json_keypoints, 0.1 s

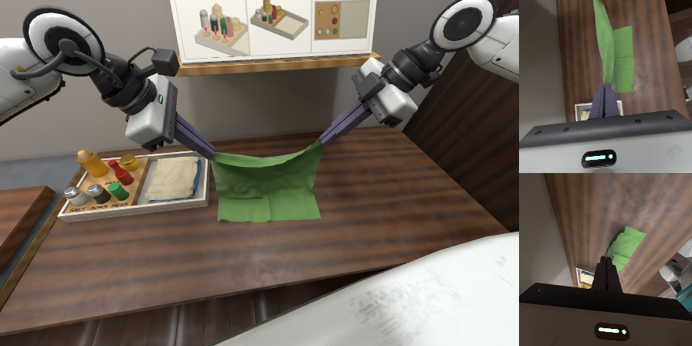R 438 -301 1015, 27 39 -88, -96 17 -22, 2. L 487 -17 1014, 12 -46 -88, -96 17 -21, 2. Base. Head -19 49. Camera 144 -25 1304, 62 -21 -75, -32 -95 0
{"right": {"points": [405.7, -347.5, 1120.4, 448.1, -302.7, 1016.9, 427.5, -299.1, 1012.3]}, "left": {"points": [473.3, 38.0, 1120.1, 476.7, -15.2, 1012.0, 498.0, -18.9, 1016.8]}, "base": [0.0, 0.0, 0.000], "head": [-0.329, 0.850]}

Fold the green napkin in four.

{"right": {"points": [417.7, -348.9, 1104.7, 463.1, -305.2, 1002.1, 444.1, -301.9, 997.1]}, "left": {"points": [484.6, 34.6, 1104.3, 491.5, -17.9, 995.9, 514.8, -22.1, 1002.2]}, "base": [0.1, 0.1, 0.000], "head": [-0.327, 0.850]}
